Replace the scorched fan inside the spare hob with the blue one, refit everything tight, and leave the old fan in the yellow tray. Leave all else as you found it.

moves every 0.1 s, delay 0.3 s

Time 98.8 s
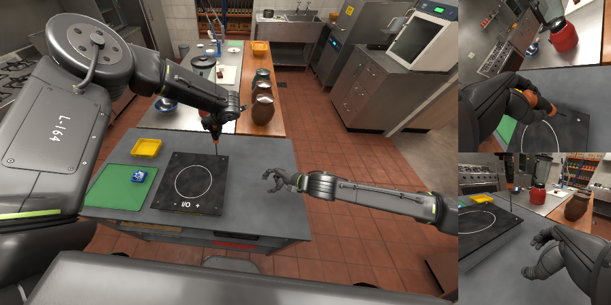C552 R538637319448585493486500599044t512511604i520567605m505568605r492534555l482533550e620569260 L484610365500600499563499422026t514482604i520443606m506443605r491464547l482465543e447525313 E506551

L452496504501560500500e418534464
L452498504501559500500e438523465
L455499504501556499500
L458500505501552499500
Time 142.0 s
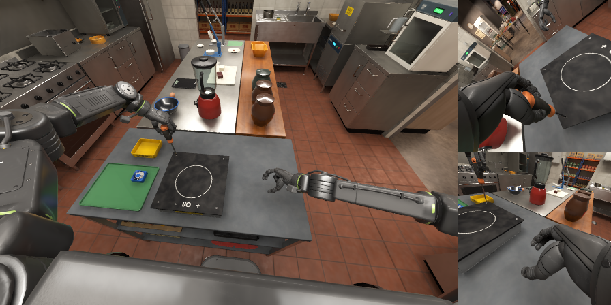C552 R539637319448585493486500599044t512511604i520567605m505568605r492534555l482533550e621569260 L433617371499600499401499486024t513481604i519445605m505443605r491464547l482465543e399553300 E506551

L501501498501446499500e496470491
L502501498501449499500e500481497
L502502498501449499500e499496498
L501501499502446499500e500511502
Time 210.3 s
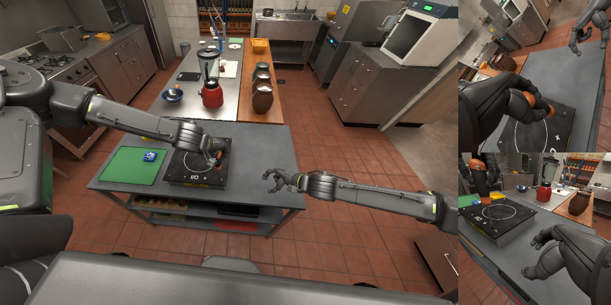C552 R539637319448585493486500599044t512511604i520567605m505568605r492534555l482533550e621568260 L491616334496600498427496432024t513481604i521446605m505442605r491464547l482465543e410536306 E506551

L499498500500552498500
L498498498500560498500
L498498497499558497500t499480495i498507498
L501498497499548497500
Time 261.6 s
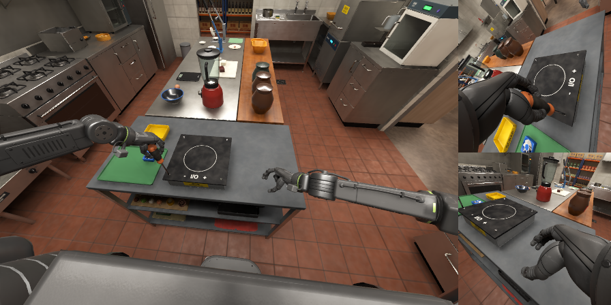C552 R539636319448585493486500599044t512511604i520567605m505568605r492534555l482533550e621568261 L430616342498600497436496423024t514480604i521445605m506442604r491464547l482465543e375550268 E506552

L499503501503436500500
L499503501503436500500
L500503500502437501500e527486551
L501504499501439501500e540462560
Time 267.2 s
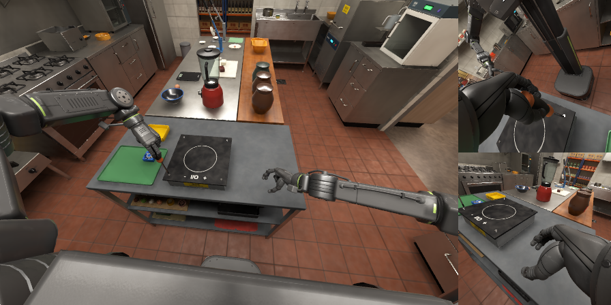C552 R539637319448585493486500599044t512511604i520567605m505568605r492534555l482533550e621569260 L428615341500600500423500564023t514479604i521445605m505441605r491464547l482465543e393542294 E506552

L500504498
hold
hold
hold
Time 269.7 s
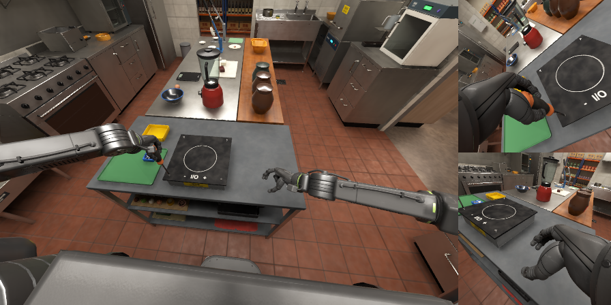C552 R539637319448585493486500599044t512511604i520567605m505568605r492534555l482533550e621569261 L430617342501600498508498400023t513479604i520446605m505441605r491464547l482465543e377550270 E506552

L496500499500450504500e552445552
L494499499500464504500e541460535
L495499499500479503500e526477520
hold
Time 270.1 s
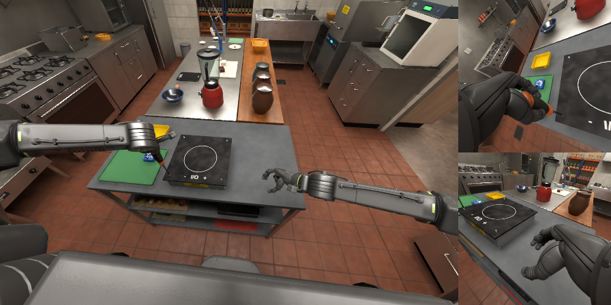C552 R539637319448585493486500599044t512511604i520567605m505568605r492534555l482533550e621569261 L432617342503600500567497426023t512479604i520446605m505441605r491464547l482465543e387542287 E506551

hold
hold
L499500498
hold
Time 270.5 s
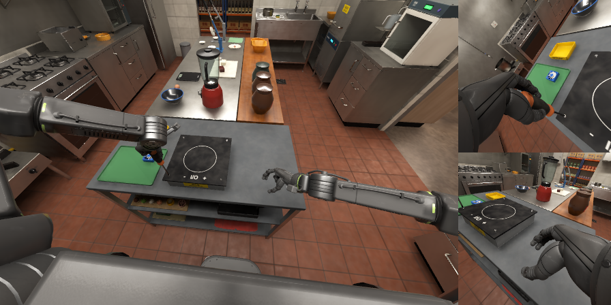C552 R539637319448585493486500599044t512511604i520567605m505568605r492534555l482533550e621569260 L430617342501600501586500450023t513480604i520446605m505441605r491464547l482465543e396532295 E506551

L500497499499501501500
L500493498499504500500
L499492498500513500500
L498494498500525500500
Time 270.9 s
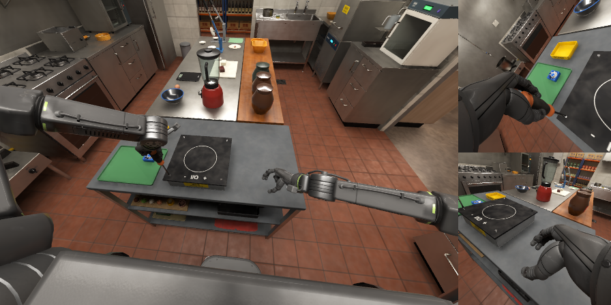C552 R539637319448585493486500599044t512511604i520567605m505568605r492534555l482533550e621569260 L430617342500600501587500450023t513480604i520446605m505441605r491464548l482465543e397532295 E506552

L498497498500542500500
L499499498500557500500e457525453
L499499498500567500500e450544438
L498499498501571500500m500514495e454552433
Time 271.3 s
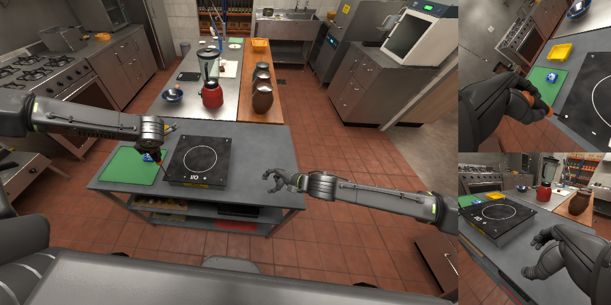C552 R539637318448585493486500599044t512511604i520567605m505568605r492534555l482533550e621569260 L430616341500600500580500441023t512480604i520446605m505441605r491464547l482465543e394532292 E506551

L496499498501572500500e465547439
L495498498502572500500e477533452
L496497499503569499500e488519471
L497496501503566498500e495509488
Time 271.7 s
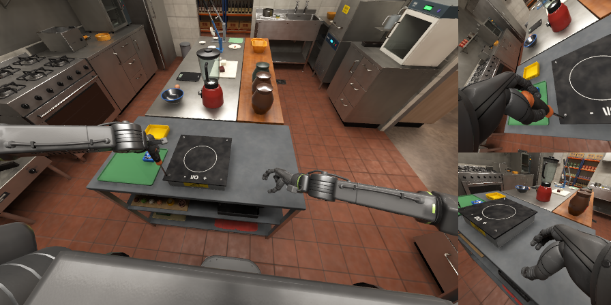C552 R539637319448585493486500599044t512511604i520567605m505568605r492534555l482533550e621569260 L430616341501600497526497403023t512480604i520446605m505441605r491464547l482465543e380542276 E506551

L497496502503564498500e500503504
L498497502502566498500
L499496502502568497500
L501496501501572497500
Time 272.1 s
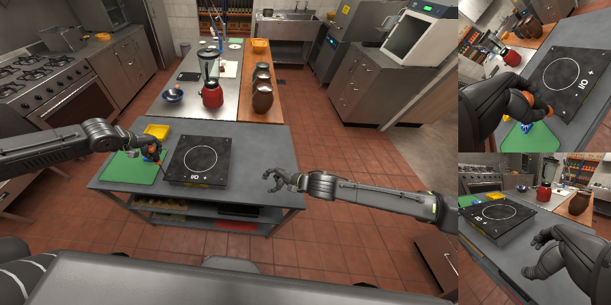C552 R539637319448585493486500599044t512511604i520567605m505568605r492534555l482533550e621569261 L429616340498600497451496413023t512480604i520446605m505441605r491464547l482465543e375550265 E506551

L502496500501574496500
L502497499501575497500e530497554
L502497499500570497500
L502498498500560498500e535485548
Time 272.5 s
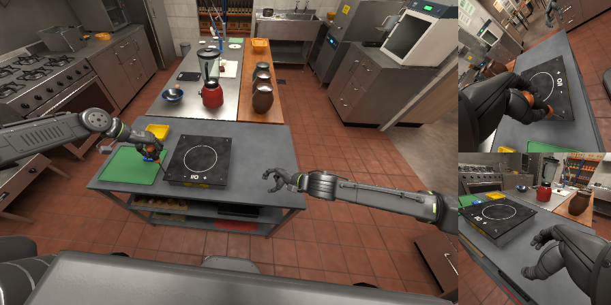C552 R539637319448585493486500599044t512511604i520567605m505568605r492534555l482533550e622568260 L428616341497600498405497469023t512480604i520446605m505441605r491464547l482465543e378550272 E506552

L501498498499545499500e533477540
L499498498500527500500
L498497499500513501500
hold
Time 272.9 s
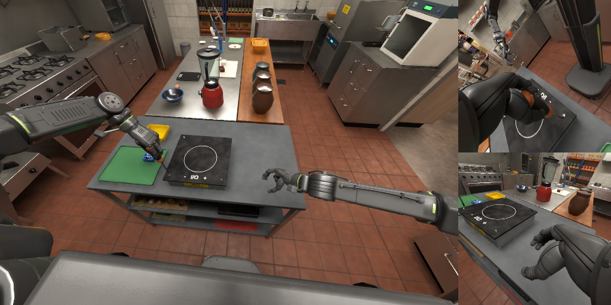C552 R539637319448585493486500599044t512511604i520567605m505568605r492534555l482533550e621569260 L428616341500600500410500544023t512480604i520446605m505441605r491464547l482465543e387549287 E506551

hold
hold
hold
Lt502482495
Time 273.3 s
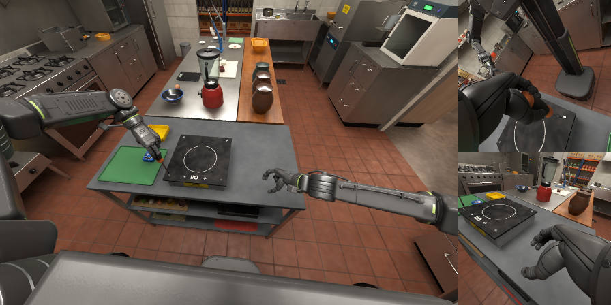C552 R539637318448585493486500599044t512511604i520567605m505568605r492534555l482533550e621569260 L428615341500600500423501564023t512480604i520446605m505441605r491464547l482465543e392544293 E506551

L501499498
L501500497
L501500496
L501500495501500500500
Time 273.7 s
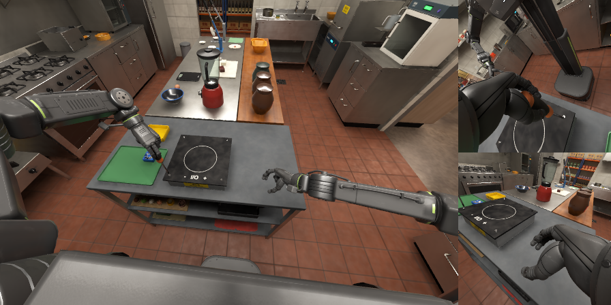C552 R539637319448585493486500599044t512511604i520567605m505568605r492534555l482533550e621569260 L428615341500600499423500564023t513480604i520446605m505441605r491464547l482465543e392544293 E506551

L501501494
L501501495
L501502496e502498502
L501502497
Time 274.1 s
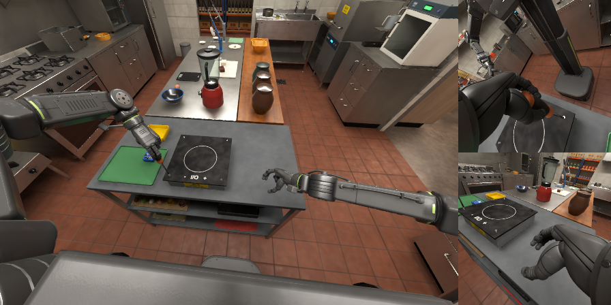C552 R539637319448585493486500599044t512511604i520567605m505568605r492534555l482533550e621569260 L428616340500600500423500564023t513480604i520446605m505442605r491464547l482465543e392544293 E506552

hold
hold
hold
L500500499
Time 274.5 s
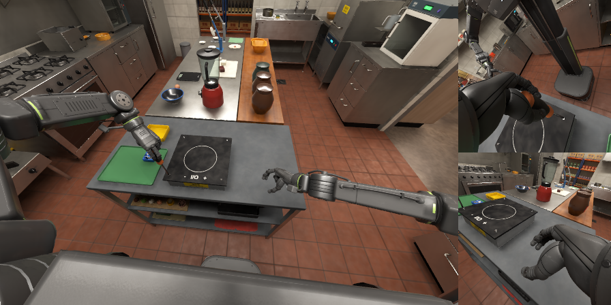C552 R539637319448585493486500599044t512511604i520567605m505568605r492534555l482533550e621569260 L428616339500600500423500564023t513480604i520446605m505442605r491464547l482465543e391543292 E506552

L500501499
hold
Lt500482495i498507498
hold
hold
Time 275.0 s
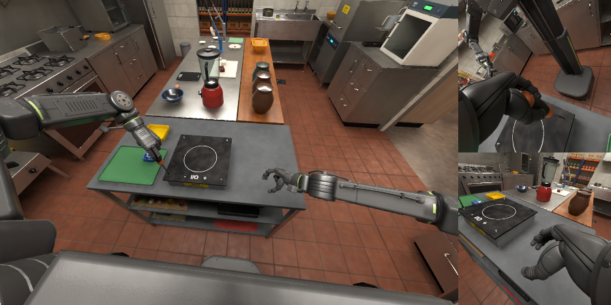C552 R539637319448585493486500599044t512511604i520567605m505568605r492534555l482533550e621569260 L428617339500600500423500564023t513480604i520446605m505442605r491464547l482465543e392543292 E506552

L501500498500496500500
L501500498500490500500
L502500497500479500500e486507484
L503500497500468500500e479513475
L503500496500456500500e473516465
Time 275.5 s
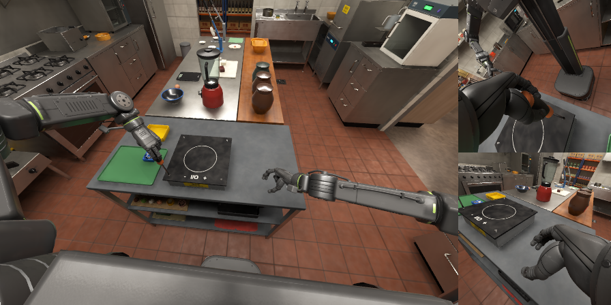C552 R539637319448585493486500599044t512511604i520567605m505568605r492534555l482533550e621569260 L428617339500600500422500562023t513480604i519446605m505442605r491464547l482465543e391543292 E506552

L504499497500447500500e472515459
L505499497500441500500e474511457
L506499498501439499500e477509457
L506500499501438499500e481508460
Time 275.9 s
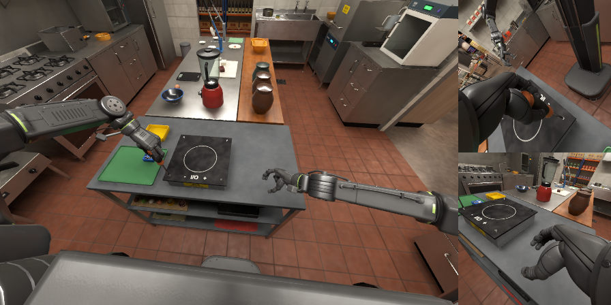C552 R539637319448585493486500599044t512511604i520567605m505568605r492534555l482533550e621569260 L429617339499600500405499531023t513480604i519446605m505442605r491464547l482465543e386546286 E506551

L506500500501438499500e485507465
L506500501501438499500e490507474
L507499502501438499500e494505484
Re499501501 L507499504502438499500e498504495
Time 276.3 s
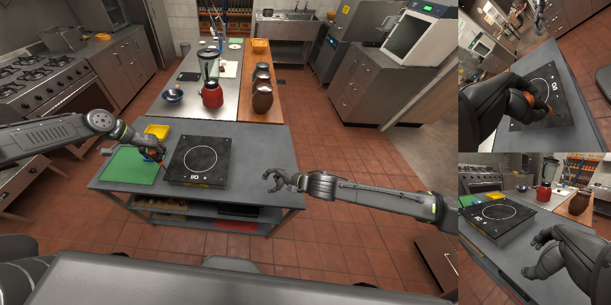C552 R539637319448585493486500599044t512511604i520567605m505568605r492534555l482533550e621569261 L430617339498600499407498465023t513480604i519447605m505442605r491464547l482465543e378549272 E506551

L505499505502438499500
L504499506503437499500
L502499507503437500500
L501499507503437500500
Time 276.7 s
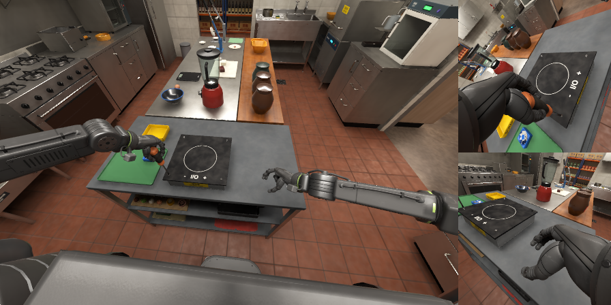C552 R539637319448585493486500599044t512511604i520567605m505568605r492534555l482533550e621569261 L432617339498600497450497414023t513480604i519447605m505442605r491464547l482465543e375551266 E506552

L500499507502437501500e523493548
L500500506501441501500e528487551
L500500505500445501500e539467556
L498500503500449502500e546452554
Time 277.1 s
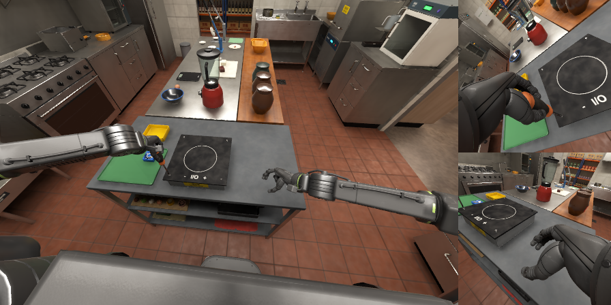C552 R539637319448585493486500599044t512511604i520567605m505568605r492534555l482533550e621569261 L433617341501600498516498401023t513480604i519447605m505442605r491464547l482465543e378551272 E506552

L495499503500451503500e551446549
L493498502500460503500e544457536
L493498501501474503500t500481494i499505498e529473521
L495499500e516487511
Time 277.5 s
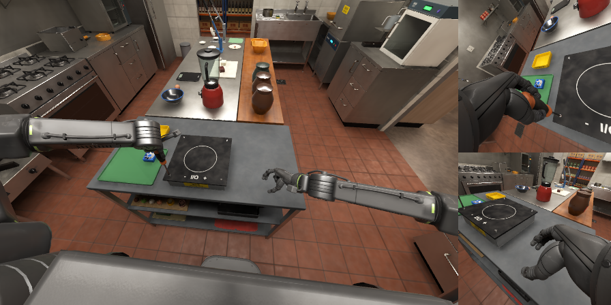C552 R539637319448585493486500599044t512511604i520567605m505568605r492534555l482533550e621569261 L434618343502600499569498428023t513481604i519447605m505442605r491464547l482465543e388543289 E506552

L497499499500495501500
hold
hold
hold
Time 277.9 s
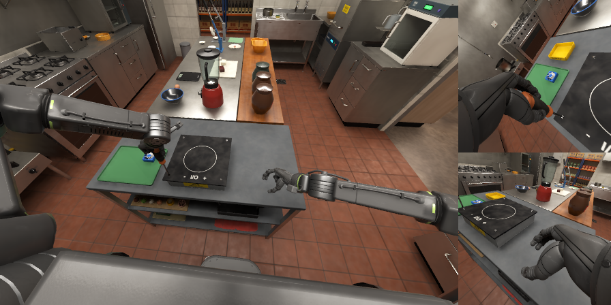C552 R539637319448585493486500599044t512511604i520567605m505568605r492534555l482533550e621569260 L432617343500600500587500450023t513481604i519447605m505442605r491464547l482465543e398533296 E506552

L500498499500502500500
L500497499499504500500
L500494498499505500500
L499492498500507500500
L499493498500515500500
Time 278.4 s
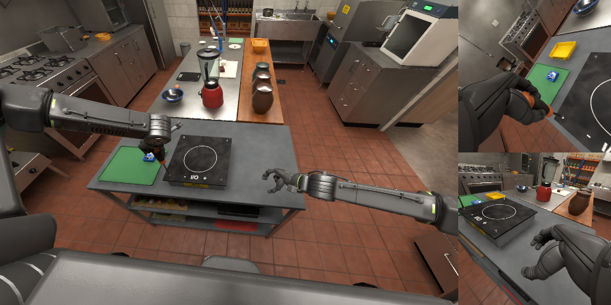C552 R539637319448585493486500599044t512511604i520567605m505568605r492534555l482533550e621569260 L432617344500600500587500450023t513480604i519447605m505442605r491464547l482465543e399532297 E506552

L498496497500526500500
L498498497500543500500e468512468
L498500496500557500500e452532450
L498500496500567499500e448548437
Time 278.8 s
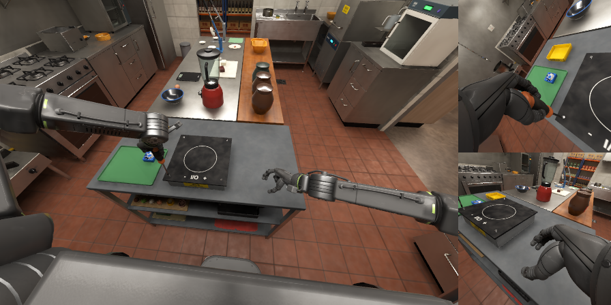C552 R539637319448585493486500599044t512511604i520567605m505568605r492534555l482533550e621569260 L432616344500600499582499443023t513480604i519447605m505442605r491464547l482465543e397532295 E506551

L496499495501571500500e453550433
L494498496502572500500e465542440
L494497496502571500500e478528454
L494497498503569499500
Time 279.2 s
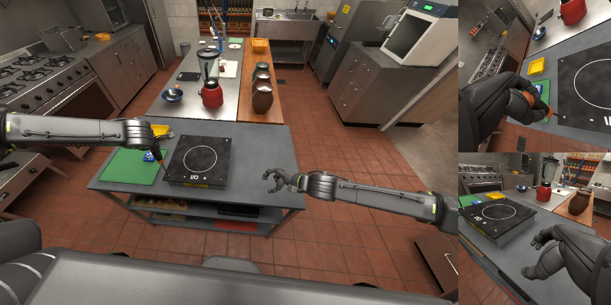C552 R539637319448585493486500599044t512511604i520567605m505568605r492534555l482533550e621569260 L432615343501600497541497409023t512480604i519447605m505442605r491464547l482465543e384539282 E506551

L496497499503566498500
L497497500503566498500
L497497500502567497500
L498496499501569497500
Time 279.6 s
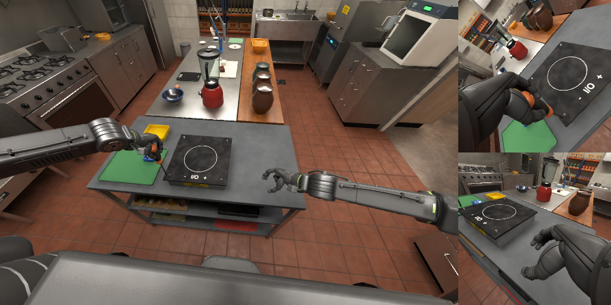C552 R539637319448585493486500599044t512511604i520567605m505568605r492534555l482533550e622569261 L431616341498600496464496407023t512480604i519447605m505442605r491464547l482465543e376550267 E506552

L500496498501571497500
L501496498501573497500
L501497497500574497500e530496552
L501497497499568497500
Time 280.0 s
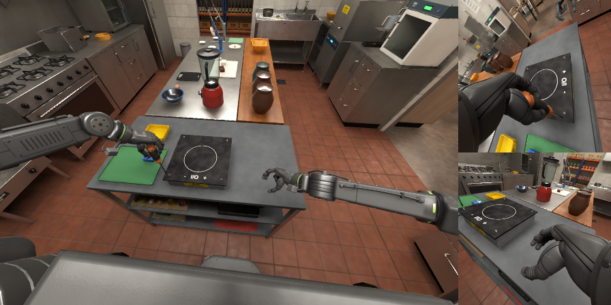C552 R539637319448585493486500599044t512511604i520567605m505568605r492534555l482533550e621569260 L429616341497600498411496455023t512480604i519447605m505442605r491464547l482465543e377550270 E506552

L501498496499558498500e532485543
L500498496499541499500e528479534
L499498497500524500500e520479522
hold
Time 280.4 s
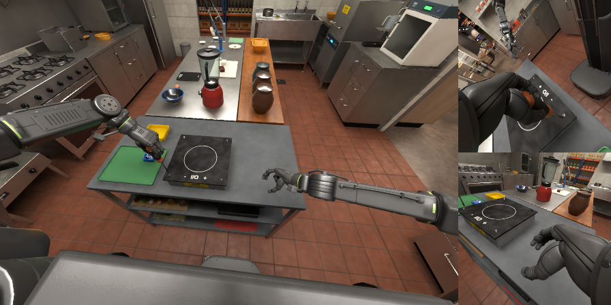C552 R539637319448585493486500599044t512511604i520567605m505568605r492534555l482533550e621569260 L428615341499600501405499532023t512480604i519447605m505442605r491464547l482465543e385549284 E506552

L498498498500504501500
hold
hold
hold
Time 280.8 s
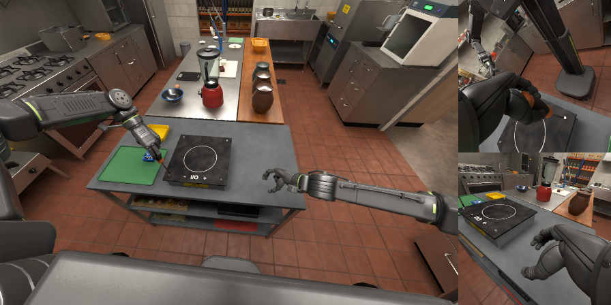C552 R539637318448585493486500599044t512511604i520567605m505568605r492534555l482533550e621569260 L428615340500600500423500564023t512480604i519447605m505442605r491464547l482465543e391543292 E506552

L500500498
L500502498
L500503497
L499504498
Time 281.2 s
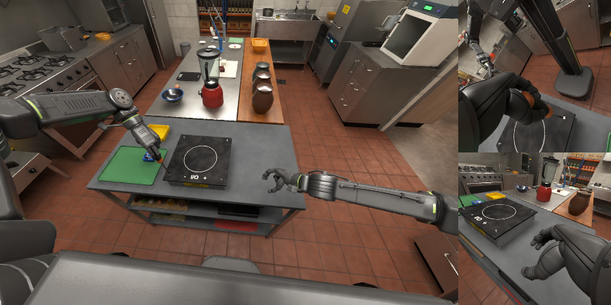C552 R539637319448585493486500599044t512511604i520567605m505568605r492534555l482533550e621569260 L428615340500600500423500564023t512480604i519447605m505442605r491464547l482465543e392543292 E506552

hold
hold
hold
hold
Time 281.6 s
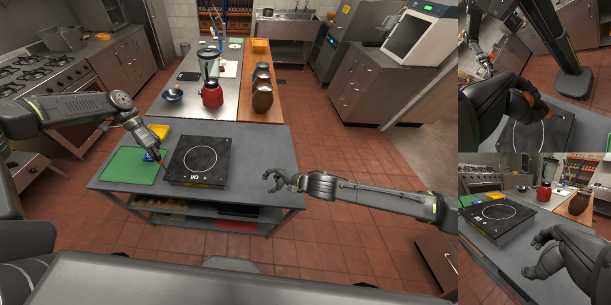C552 R539637319448585493486500599044t512511604i520567605m505568605r492534555l482533550e621569260 L428616340500600500423500564023t512480604i519447605m505442605r491464547l482465543e391543292 E506552

L501500498
L501501498
hold
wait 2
L500500499
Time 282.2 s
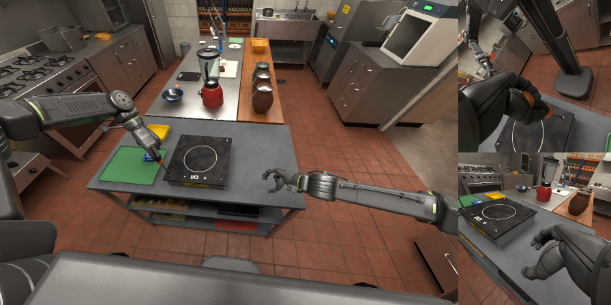C552 R539637319448585493486500599044t512511604i520567605m505568605r492534555l482533550e621569260 L428617340500600500423500564023t512480604i519447605m505442605r491464547l482465543e391544292 E506552

L500501499
hold
hold
L500500498500495500500
L501500498500489500500
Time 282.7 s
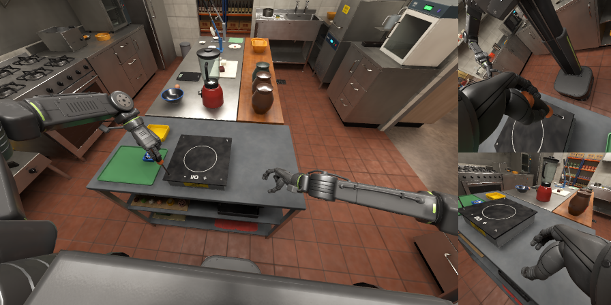C552 R539637319448585493486500599044t512511604i520567605m505568605r492534555l482533550e621569260 L428617340500600500423500564023t512480604i519447605m505442605r491464547l482465543e391544293 E506552

L502500497500478500500
L503500496500468500500e481507477
L504500496500456500500e473516465
L505500496500447500500e471517458
L505500497500441500500
